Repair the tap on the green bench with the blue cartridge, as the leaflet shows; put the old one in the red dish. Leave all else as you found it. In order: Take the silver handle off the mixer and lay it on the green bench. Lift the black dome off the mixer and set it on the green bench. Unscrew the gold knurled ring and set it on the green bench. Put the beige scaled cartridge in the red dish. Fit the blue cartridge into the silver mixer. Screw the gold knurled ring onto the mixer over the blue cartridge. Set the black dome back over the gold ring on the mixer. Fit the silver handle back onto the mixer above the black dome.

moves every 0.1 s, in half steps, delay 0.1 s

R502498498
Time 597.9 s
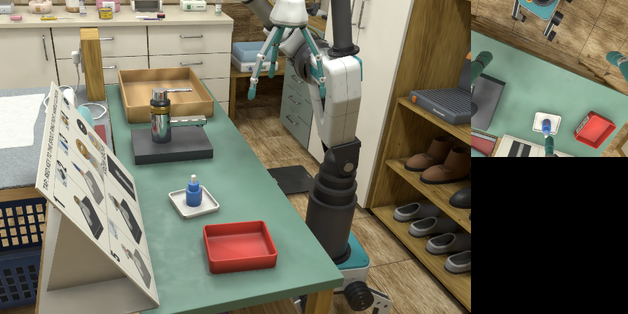C529 R531587494500600500518500402175t500404700i583548700m417548700e497531577

E492499
E470498
R504500499 E438495
E405493
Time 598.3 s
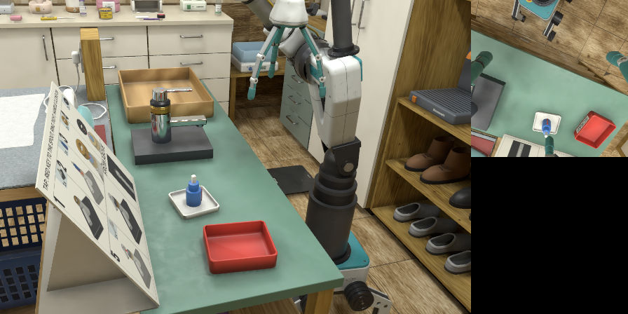C529 R531587494500600500518500402175t500404700i583548700m417548700e497531577

E378490
E360489
E353489
E358489
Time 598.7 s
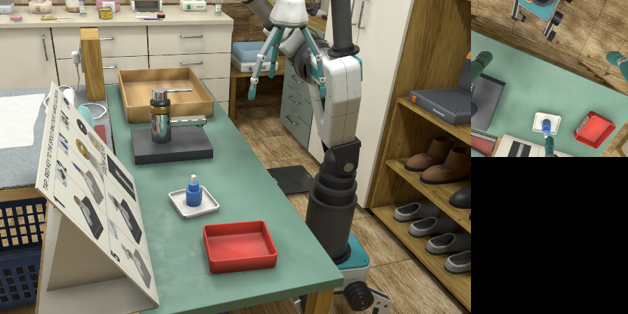C529 R531587494500600500518500402175t500404700i583548700m417548700e497531577

E375490
E403492
E438495
hold
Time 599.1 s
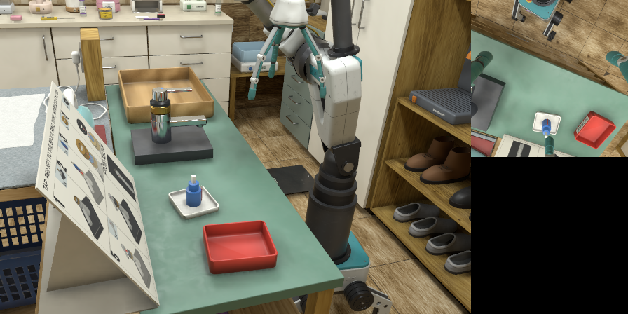C529 R531587494500600500518500402175t500404700i583548700m417548700e497531577

hold
hold
hold
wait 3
B500504500
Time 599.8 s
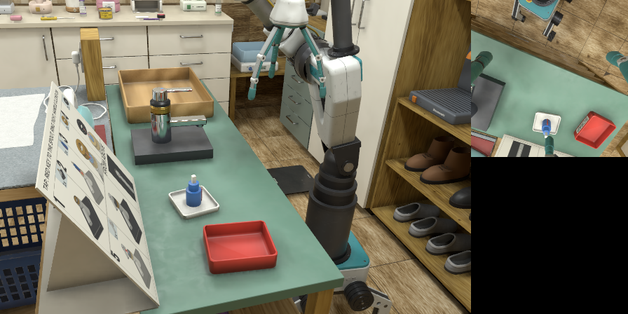C529 R531587494500600500518500402175t500404700i583548700m417548700e497531577

B500515500
B500529500
B500541500
B500551499
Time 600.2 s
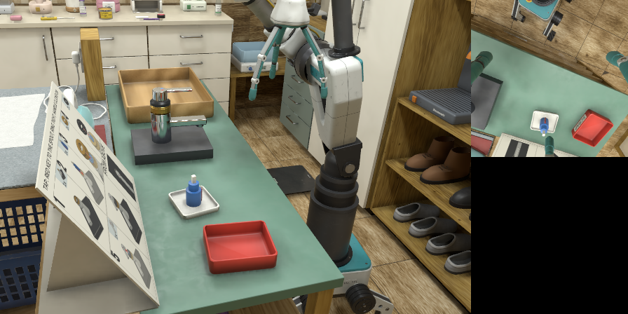C529 R533587487500600499518499402175t500404700i583548700m417548700e500531564

B500558499
B500561500
B500561500
B500558500
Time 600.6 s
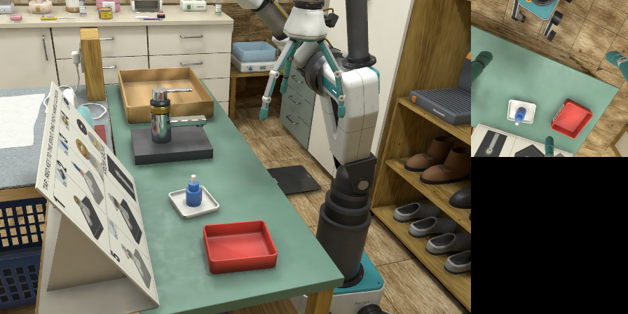C529 R538587459500600500518500402175t500404700i583548700m417548700e505531539

B500553500
B500546500
B500536500
B500523500
